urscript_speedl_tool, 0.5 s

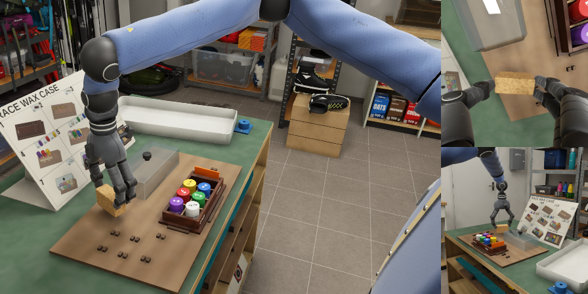R -248 595 763, -1 100 1, 77 1 -64, 75, tips 0 -49 176, 15 48 178, -15 48 178. Camera 687, 3 51 86, 100 -6 0

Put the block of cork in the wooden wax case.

speedl(in_tool([0.166, 0.071, -0.094, -0.01, 0.00, -0.26]), a=5)
rq_move(154)
set_thumb([0.000, 0.000, 0.000])
set_index([0.000, 0.000, 0.000])
set_middle([0.000, -0.002, 0.000])
